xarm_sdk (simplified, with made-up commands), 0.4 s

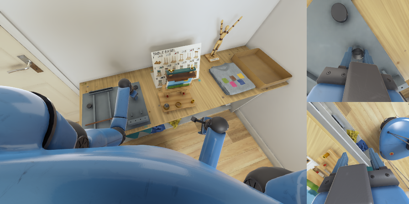R 360 -244 854, 25 -2 -97, -97 2 -25, 66. L 528 269 776, 19 -7 -98, -37 -93 0, 36. Base. Camera 94 14 1558, 47 10 -88, 21 -98 0
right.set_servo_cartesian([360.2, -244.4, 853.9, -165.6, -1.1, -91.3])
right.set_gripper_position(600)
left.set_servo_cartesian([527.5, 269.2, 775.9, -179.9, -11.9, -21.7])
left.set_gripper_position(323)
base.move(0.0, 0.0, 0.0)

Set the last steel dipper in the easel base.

right.set_servo_cartesian([360.2, -244.5, 854.1, -165.6, -1.1, -91.3])
left.set_servo_cartesian([527.7, 269.2, 782.7, -179.9, -11.9, -21.7])
left.set_gripper_position(231)
base.move(0.1, 0.1, 0.0)
